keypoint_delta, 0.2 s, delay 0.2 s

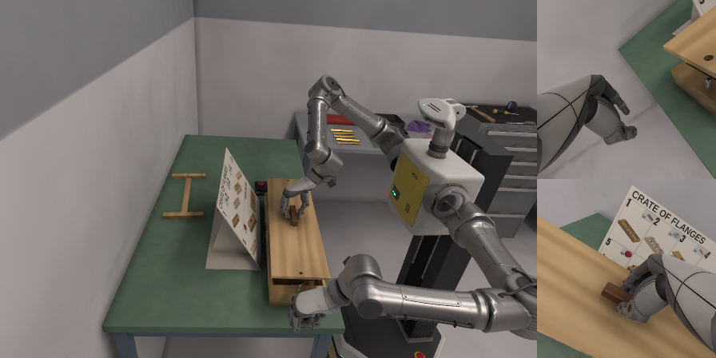R 140 719 974, 1 99 -13, -100 0 -5, 16, tips 16 34 134, 25 66 135, 7 66 135, -11 66 131. L 146 763 560, 0 100 0, 100 0 1, 14, tips 15 -29 134, 16 -72 135, 7 -47 80, -11 -43 71. Base. Camera 866, 4 51 86, 100 -7 0

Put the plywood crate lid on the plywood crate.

R499510501485500499515500500t497535484i498481492m499489494r500494498 L500500500t500501499i500500500m500500500r500500500 B500500500
